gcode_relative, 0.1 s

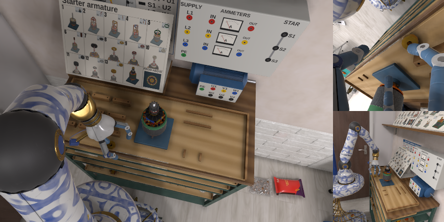R 348 41 73, -10 -36 -93, 96 22 -19, 76, tips 0 -46 146, 41 21 147, -40 23 147. Base. Camera 120 -158 797, 48 7 -87, 22 -97 4

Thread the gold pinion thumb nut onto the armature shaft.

G91 G1 X2.0 Y8.4 Z-5.8 A4.3 B-1.3 C-0.6 S74.9
M100 (thumb) 0.0 1.2 -0.6
M100 (index) -1.7 0.2 -0.1
M100 (middle) 1.1 -1.1 -0.5
